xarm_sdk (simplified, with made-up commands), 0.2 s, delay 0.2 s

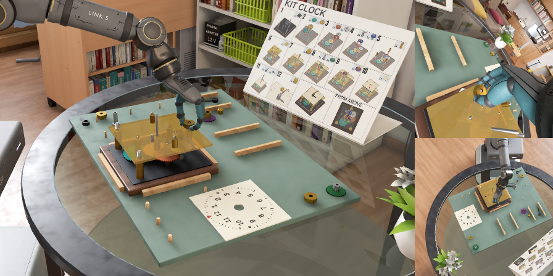R 614 -34 97, -1 2 -100, 78 -62 -2, 18, tips 11 23 104, 21 53 106, 5 53 105. Base. Camera 574 -1083 649, 7 87 -49, 100 -6 3
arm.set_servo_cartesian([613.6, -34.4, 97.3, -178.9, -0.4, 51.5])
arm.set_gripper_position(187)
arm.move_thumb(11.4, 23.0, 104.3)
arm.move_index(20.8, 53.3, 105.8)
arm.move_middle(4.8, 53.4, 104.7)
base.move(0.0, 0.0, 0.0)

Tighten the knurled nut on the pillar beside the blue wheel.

arm.set_servo_cartesian([614.8, -33.6, 98.5, -179.8, 0.1, 3.6])
arm.set_gripper_position(34)
arm.move_thumb(16.0, 41.6, 98.3)
arm.move_index(18.5, 43.3, 102.6)
arm.move_middle(5.0, 46.1, 101.9)
